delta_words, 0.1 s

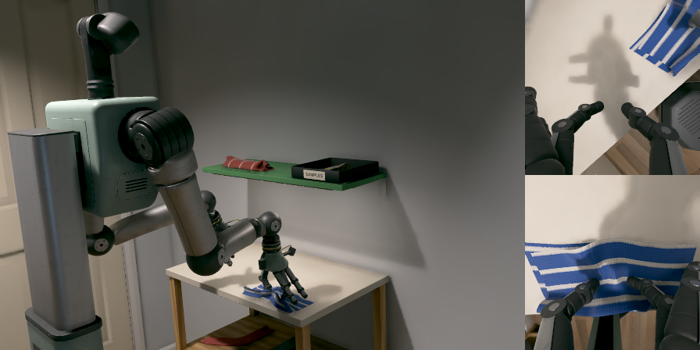R 1 683 1644, 4 100 4, 71 0 -70, 39, tips 0 -28 145, 23 101 130, 0 29 146, -23 100 131. L -149 609 1801, 28 92 25, -16 31 -94, 25, tips 0 22 145, 23 -102 129, 0 -20 146, -23 -101 131. Base. Camera 701, -1 18 98, 100 6 0

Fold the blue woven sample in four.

R left 1 down 2 near 1 tipaway 0 close 7t500504501i500502499m500497501r500503497 L right 0 close 1i500500500m500499500r500497497 B500500500
